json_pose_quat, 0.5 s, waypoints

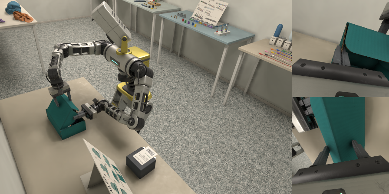R 467 -35 170, -12 0 -99, 99 -1 -12, 70. L 458 85 125, 100 5 4, 5 -100 4, 2. Base. Camera 829 1091 1030, -55 -59 -58, -76 64 7
{"right": {"position": [0.467, -0.035, 0.170], "rotation": [0.044, -0.708, -0.703, 0.041], "gripper": 0.070}, "left": {"position": [0.458, 0.085, 0.125], "rotation": [0.001, -0.692, -0.032, -0.721], "gripper": 0.002}, "base": [0.000, 0.000, 0.000]}

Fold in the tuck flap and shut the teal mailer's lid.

{"right": {"position": [0.471, -0.036, 0.160], "rotation": [-0.011, -0.710, -0.704, -0.011], "gripper": 0.066}, "left": {"position": [0.459, 0.085, 0.125], "rotation": [0.003, -0.696, -0.033, -0.718], "gripper": 0.000}}
